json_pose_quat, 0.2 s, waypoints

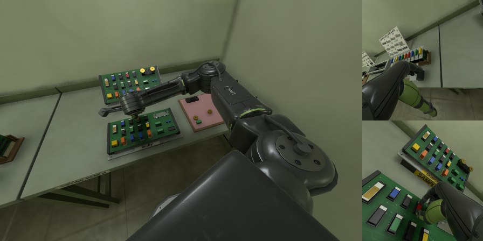R 551 -106 44, 6 -1 -100, 96 -28 6, 5, tips 15 32 124, 16 60 125, 6 43 74, -10 41 66, -22 39 60. L 438 380 262, -1 -1 -100, -98 -20 1, 96, tips 15 12 123, 21 -106 124, 4 -106 125, -13 -107 122, -28 -104 102. Base. Head -36 51. Camera 84 -44 524, 51 -38 -77, -59 -80 0
{"right": {"position": [0.551, -0.106, 0.044], "rotation": [0.019, 0.800, 0.599, 0.021], "gripper": 0.005, "thumb": [0.015, 0.032, 0.124], "index": [0.016, 0.060, 0.125], "middle": [0.006, 0.043, 0.074], "ring": [-0.010, 0.041, 0.066], "little": [-0.022, 0.039, 0.060]}, "left": {"position": [0.438, 0.380, 0.262], "rotation": [0.004, 0.774, -0.633, -0.001], "gripper": 0.096, "thumb": [0.015, 0.012, 0.123], "index": [0.021, -0.106, 0.124], "middle": [0.004, -0.106, 0.125], "ring": [-0.013, -0.107, 0.122], "little": [-0.028, -0.104, 0.102]}, "base": [0.000, 0.000, 0.000], "head": [-0.637, 0.884]}

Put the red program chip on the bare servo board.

{"right": {"position": [0.551, -0.105, 0.038], "gripper": 0.004, "thumb": [0.015, 0.033, 0.124], "index": [0.015, 0.060, 0.125], "little": [-0.021, 0.039, 0.060]}, "left": {"position": [0.437, 0.380, 0.263], "rotation": [0.003, 0.774, -0.633, -0.001]}}
